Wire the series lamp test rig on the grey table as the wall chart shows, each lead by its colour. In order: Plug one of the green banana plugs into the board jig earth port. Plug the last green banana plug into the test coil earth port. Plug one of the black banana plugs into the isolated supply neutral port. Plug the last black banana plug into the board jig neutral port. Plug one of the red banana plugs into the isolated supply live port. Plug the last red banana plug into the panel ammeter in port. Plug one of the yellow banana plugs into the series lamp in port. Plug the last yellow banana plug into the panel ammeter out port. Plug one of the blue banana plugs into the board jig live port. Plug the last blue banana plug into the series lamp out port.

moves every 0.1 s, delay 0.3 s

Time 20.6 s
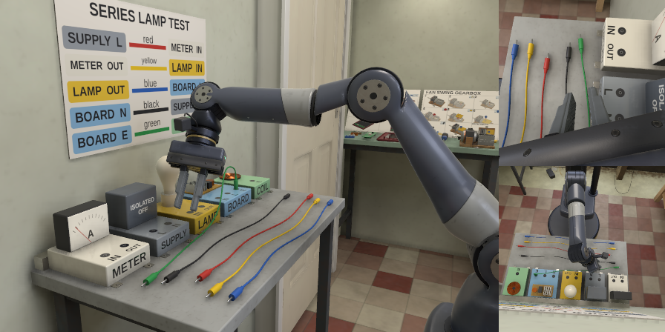C513 R465566438481582446403492522022e556510443

R497506487494505498500
hold
hold
hold
hold
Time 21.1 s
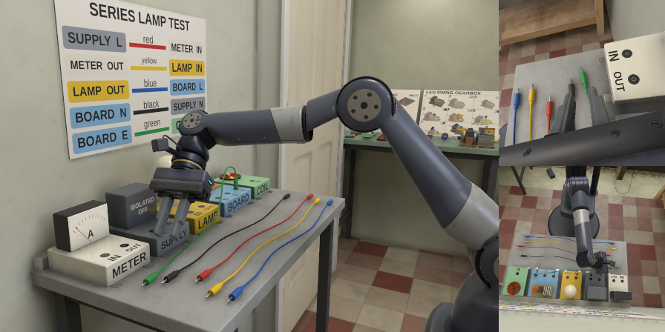C513 R461571427479574436406502534022e553512441

hold
R501499501
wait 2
R501500499
R499504493501500501500
R495510485
R493515478501500501500
R492519476
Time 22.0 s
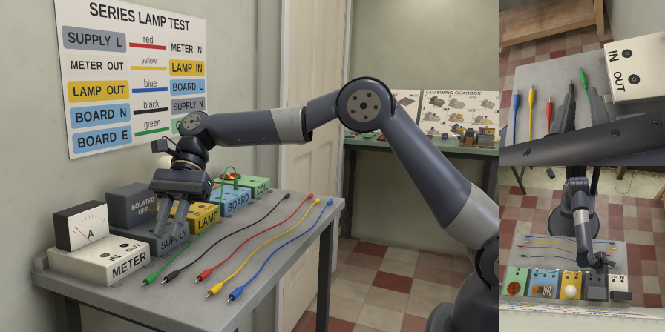C513 R461572427478574436406501533022e553511441

R493520480
R496520489
R499516495500500501500
R501510499
R501505500
